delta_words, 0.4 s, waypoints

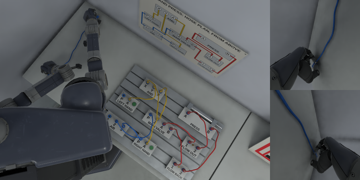R -222 1251 690, 41 75 52, -79 0 62, 2, tips 18 34 106, 18 57 108, 7 45 63, -10 42 56, -22 42 51. L -472 1253 344, -44 85 -30, 55 0 -83, 2, tips 18 -34 106, 19 -57 107, 6 -45 63, -10 -42 56, -22 -42 51. Base. Camera 1237, 0 98 20, 100 0 0

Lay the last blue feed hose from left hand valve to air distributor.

R left 11 up 50 near 10 tipaway 2 cw 5 tipleft 7 close 2t501504498i501496498m500500500r500502499l500500499 L right 6 up 49 away 1 ccw 1 close 1t501495497i500503499m500501500r500499501l501501501 B500500500
